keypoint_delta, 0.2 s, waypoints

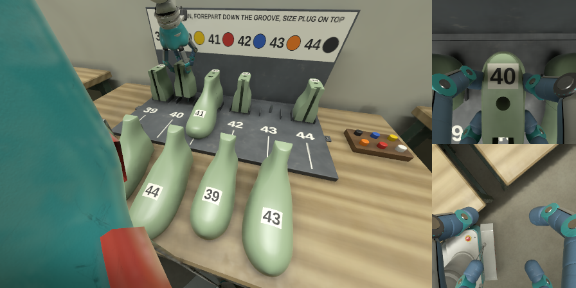R 443 86 -142, 25 95 19, -14 23 -96, 65, tips 0 -40 123, 39 0 123, 0 39 123, -39 0 123. L -110 167 566, 10 93 35, 86 -25 44, 43, tips 0 27 122, 29 0 123, 0 -29 122, -28 0 122. Base. Head 51 43. Camera 312, 0 68 73, 100 0 0

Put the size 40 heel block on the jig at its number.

R500500500500500503499500494t500500500i500500500m500500500r500500500 L499504500489503494515497506t500472484i461499474m502540475r537499477 B501500500 E497500
